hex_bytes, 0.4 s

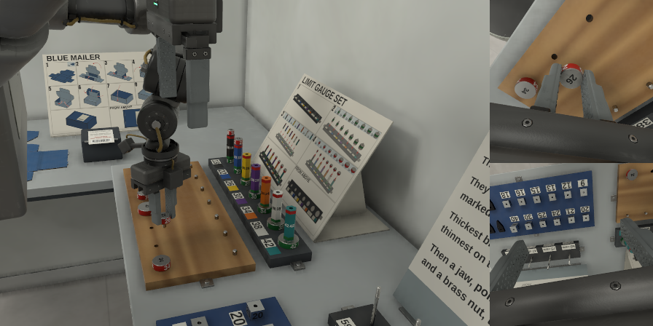R -69 154 511, 0 100 0, -40 0 92, 110. L -149 479 792, 0 100 0, 67 0 74, 25. Base. Camera 540, 1 41 91, 100 -3 0

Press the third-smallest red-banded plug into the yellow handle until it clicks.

80080080080080080000089EC29658800800800FFF800800800
